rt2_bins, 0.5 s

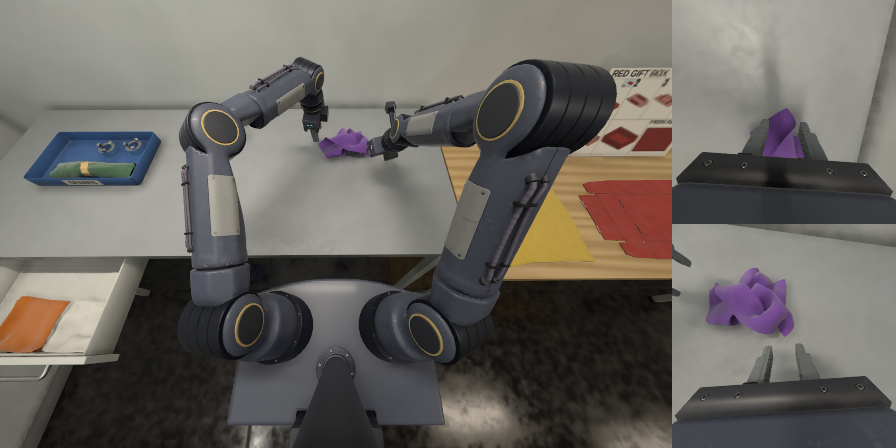R 600 -140 921, 54 17 -83, 31 -95 1, 32. L 683 65 927, 22 -3 -97, 96 -15 22, 43. Base. Head 0 63. Camera 37 0 1487, 45 0 -89, 0 -100 0

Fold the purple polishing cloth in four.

0 136 130 126 107 149 184 181 130 127 124 128 130 128 148 128 128 128 128 128
